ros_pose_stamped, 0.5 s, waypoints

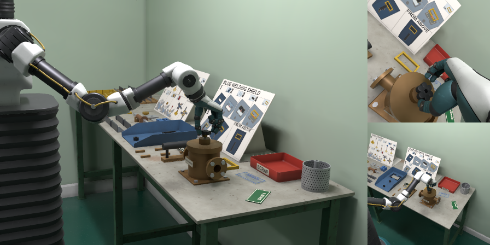R 618 -408 170, 0 0 -100, 98 19 0, 48, tips 15 15 124, 24 79 126, 6 78 125, -10 40 66, -21 39 60. Base. Camera -63 -1776 577, 38 89 -24, 92 -39 2
pose: {position: {x: 0.6179, y: -0.4084, z: 0.1700}, orientation: {x: 0.638, y: 0.770, z: 0.000, w: 0.002}}
gripper: {position: 0.0482}
thumb: {thumb_x: 0.0148, thumb_y: 0.0152, thumb_z: 0.1239}
index: {index_x: 0.0237, index_y: 0.0787, index_z: 0.1255}
middle: {middle_x: 0.0059, middle_y: 0.0781, middle_z: 0.1253}
ring: {ring_x: -0.0096, ring_y: 0.0403, ring_z: 0.0658}
little: {little_x: -0.0209, little_y: 0.0390, little_z: 0.0595}
base: {forward: 0.0000, left: 0.0000, turn_left: 0.000}

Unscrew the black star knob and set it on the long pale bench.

pose: {position: {x: 0.6100, y: -0.4094, z: 0.1687}, orientation: {x: 0.639, y: 0.769, z: 0.002, w: 0.000}}
gripper: {position: 0.0420}
thumb: {thumb_x: 0.0148, thumb_y: 0.0157, thumb_z: 0.1249}
index: {index_x: 0.0237, index_y: 0.0710, index_z: 0.1256}
middle: {middle_x: 0.0059, middle_y: 0.0709, middle_z: 0.1253}
ring: {ring_x: -0.0097, ring_y: 0.0404, ring_z: 0.0650}
little: {little_x: -0.0206, little_y: 0.0390, little_z: 0.0597}
base: {forward: 0.0003, left: -0.0002, turn_left: 0.000}
